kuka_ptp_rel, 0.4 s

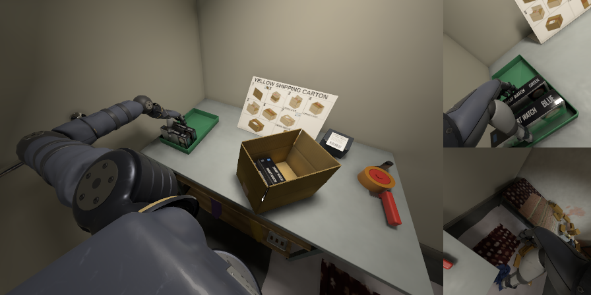R joints 99 51 -88 85 -114 103 -86, 597 -378 1060, -6 14 -99, 40 -90 -15, 90, tips 15 -6 124, 21 99 125, 4 99 125, -13 99 122, -28 100 105. L joints 114 118 -120 92 90 -45 -12, 328 660 871, 2 -7 -100, -97 -26 0, 96, tips 15 8 124, 21 -102 125, 4 -103 125, -13 -103 122, -27 -99 105. Torso joints 679. Base. Head 48 48. Camera 103 59 1389, 45 50 -74, 74 -67 0

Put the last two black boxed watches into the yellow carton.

R: PTP_REL {A1 0.09, A2 -0.03, A3 0.03, A4 -0.03, A5 0.03, A6 0.09, A7 -0.04}
L: PTP_REL {A1 1.36, A2 0.13, A3 -1.60, A4 -0.45, A5 -0.40, A6 0.39, A7 -0.32}
L: GRIP(77.7)
L: SET_thumb({thumb_x 0.1, thumb_y -4.5, thumb_z 0.2})
L: SET_index({index_x -0.1, index_y 6.2, index_z 0.2})
L: SET_middle({middle_x 0.1, middle_y 4.8, middle_z 0.0})
L: SET_ring({ring_x 0.0, ring_y 3.0, ring_z 0.0})
L: SET_little({little_x 0.6, little_y 4.0, little_z 2.0})
SET_torso({t1 -0.9})
